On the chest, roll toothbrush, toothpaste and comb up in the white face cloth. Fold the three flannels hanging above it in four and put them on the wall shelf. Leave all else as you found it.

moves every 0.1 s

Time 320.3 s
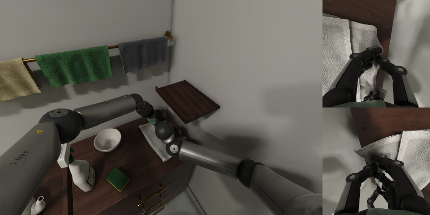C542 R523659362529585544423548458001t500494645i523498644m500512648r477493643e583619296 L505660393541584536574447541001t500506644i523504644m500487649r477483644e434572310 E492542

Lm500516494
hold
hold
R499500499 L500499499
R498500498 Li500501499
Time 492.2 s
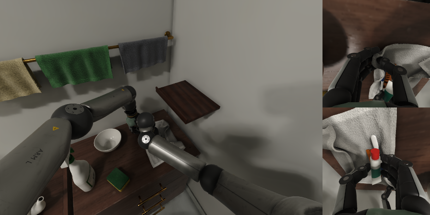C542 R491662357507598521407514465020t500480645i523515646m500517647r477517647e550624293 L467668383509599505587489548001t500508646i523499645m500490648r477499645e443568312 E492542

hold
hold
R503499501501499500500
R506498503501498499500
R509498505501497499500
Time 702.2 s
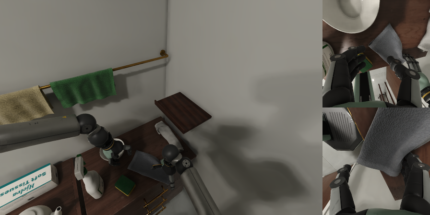C542 R514694326499600502476498597126t500427645i523572647m500571647r477571646e555641246 L453667339523597512589474539051t500536645i523466647m500466647r477467647e385564288 E492542

R503495491502500502500
R502496494502500502500
R501498497
hold
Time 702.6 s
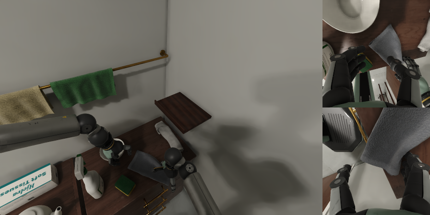C542 R515693324497600505476494597126t500427645i523572647m500571647r477571646e557641241 L453667339523597512589474539051t500536645i523466647m500466647r477467647e385564288 E492542

hold
hold
R500498501t500502500i500499500m500499500r500497501
R499497504t500505500i500495500m500495500r500494501
R499494507t500508500i500492500m500492500r500491500
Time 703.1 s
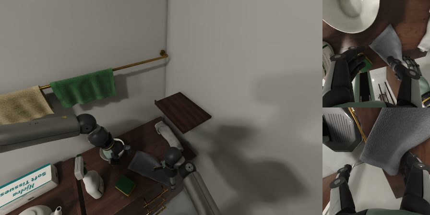C542 R514692324497600505476495597124t500429645i523571647m500570647r477570647e556641242 L453667339523597512589474539051t500536645i523466647m500466647r477467647e385564288 E492542

R500491509t500510500i500490500m500490500r500489500
R501489508502500501500t500509500i500490500m500490500r500489500
R502487505503499501500t500507500i500490500m500490500r500490500
R503485504503499501500t500506500i500489500m500489500r500489500
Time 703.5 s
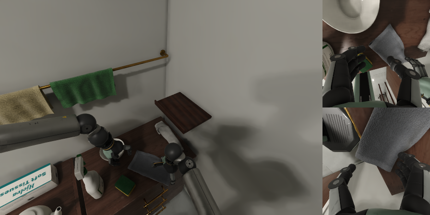C542 R514688328496600507475492597099t500440646i523557647m500557647r477555647e554641244 L453667339523597512589474539051t500536645i523466647m500466647r477467647e385564288 E492542

R504486504504500502500t500506500i500489500m500489500r500489500
R506489504505501503500t500507500i500489500m500489500r500489500
R509492505506500503500t500508500i500489500m500489500r500489500
R512495506507500503500t500509500i500489500m500489500r500489500
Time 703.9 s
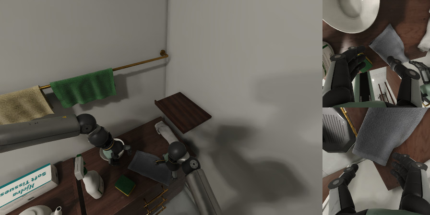C542 R516683331492599514476485596079t500447646i523544647m500543647r477542647e555641241 L453667339523597512589474539051t500536645i523466647m500466647r477467647e385564288 E492542

R514498506507501503500t500509499i500489500m500489500r500488500
R514499506507501502500t500510499i500489500m500489500r500490500
R514499507507502502500t500510500i500495500m500495500r500495500
R514500506506502503500t500509500i500494500m500494500r500496500
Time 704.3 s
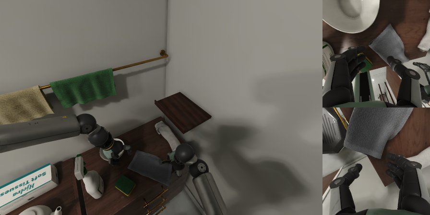C542 R522682334489596525478474594057t500457645i523532647m500532647r477530647e560641238 L453667339523597512589474539051t500536645i523466647m500466647r477467647e385564288 E492542

R514499505506502502500t500510500
R513499505506502502500i500499500m500499500r500499500
R513500505506502502500t500504499i500497499m500497499r500497499
R514499505506502502500t500501500i500499500m500499500r500500499e514499498
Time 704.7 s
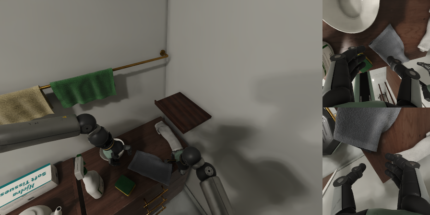C542 R528682337487593533482465592045t500466645i523529647m500529647r477528647e565641234 L453667339523597512589474539051t500536645i523466647m500466647r477467647e385564288 E492542

R515499505506502502500t500504500i500499500m500499500e514499498
R514500505505502502500t500503500i500499500m500499500r500499500e513498496
R513500504505503502500t500506499i500497499m500497499r500497500e512498495
R511499503504502501500t500502500i500500499m500501500r500500501
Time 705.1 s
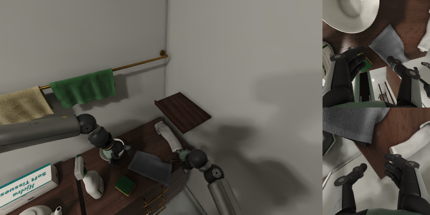C542 R533682340485590541487457589040t500469645i523527647m500527647r477527646e570640232 L453667339523597512589474539051t500536645i523466647m500466647r477467647e385564288 E492542

R508500502503501501500i500501500m500501500
R504499501r500502500
hold
hold
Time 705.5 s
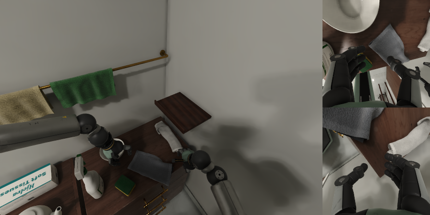C542 R535682341485589544488455588040t500470645i523528646m500528647r477528646e572640231 L453667339523597512589474539051t500536645i523466647m500466647r477467647e385564288 E492542

hold
hold
L504500499500503501500
L508501499500507502500
L513502499500510503500
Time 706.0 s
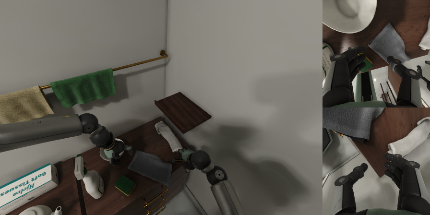C542 R535682341485589544488455588040t500470645i523528646m500528647r477528646e572640231 L455667339522597511591476534051t500536645i523466647m500466647r477467647e387564290 E492542

L516504499499512503500
L518505499499513504500
L518506499500513504500
L518507499500513504500e524499517
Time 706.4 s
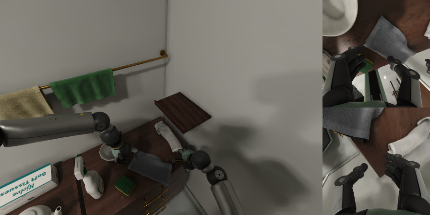C542 R535682341485589544488455588040t500470645i523528646m500528647r477528646e572640231 L462670339519598506597481516051t500536645i523466647m500466647r477467647e395565297 E492542

L517507499499512504500e526500517
L518507500500511504500e525501515
L518508500500511504500
L517508500500511503500
